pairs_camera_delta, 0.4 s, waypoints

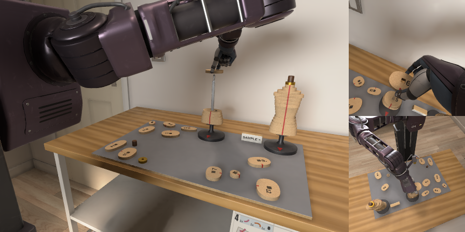R 153 -174 795, -32 83 46, 50 -27 82, 29, tips 13 9 105, 13 63 105, 5 37 53, -8 35 47, -18 35 43. Base. Camera 360, -1 -95 -31

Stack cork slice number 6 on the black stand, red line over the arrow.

position x=+0 y=+84 z=+27 rotation rx=+0.1 ry=+0.3 rz=+0.1 grip=-15 thumb thumb_x=+1 thumb_y=+14 thumb_z=-1 index index_x=+2 index_y=-14 index_z=-2 middle middle_x=+0 middle_y=+0 middle_z=+0 ring ring_x=+0 ring_y=-1 ring_z=+1 little little_x=+0 little_y=+0 little_z=+0 | base forward=+0 left=+0 turn_left=+0.0
